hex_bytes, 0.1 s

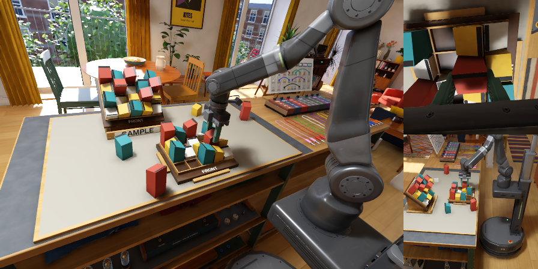R 96 397 659, 0 100 0, 50 0 -87, 44. Base. Camera 515, 7 51 85, 99 -14 0

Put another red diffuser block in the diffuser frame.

800800800800800800827800800800
